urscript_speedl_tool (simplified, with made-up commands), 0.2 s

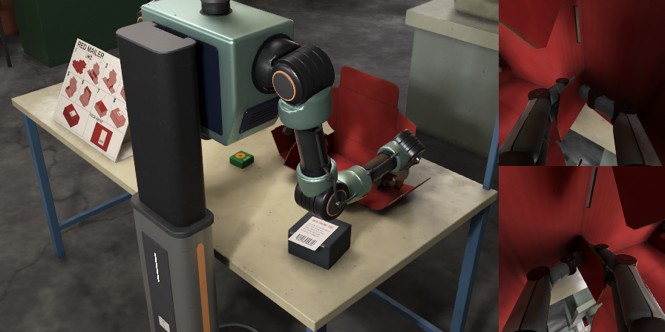R 364 1021 1557, -7 82 57, -72 -44 53, 0, tips 0 -4 143, 12 8 147, -12 9 148. L 196 1023 1745, 48 85 -21, -49 46 74, 0, tips 0 4 142, 12 -8 148, -12 -10 147. Base. Camera 1048, -1 52 85, 100 3 0

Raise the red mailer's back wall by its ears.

right: speedl(in_tool([0.015, -0.009, 0.014, 0.00, 0.07, 0.03]), a=5)
right: rq_move(255)
right: set_thumb([0.000, -0.059, 0.027])
right: set_index([0.000, 0.103, 0.059])
right: set_middle([0.000, 0.110, 0.060])
left: speedl(in_tool([0.000, 0.000, 0.000, 0.00, 0.00, 0.00]), a=5)
left: rq_move(255)
left: set_thumb([0.000, 0.000, 0.000])
left: set_index([0.000, 0.000, 0.000])
left: set_middle([0.000, 0.000, 0.000])
set_base([0.000, 0.000, 0.00])
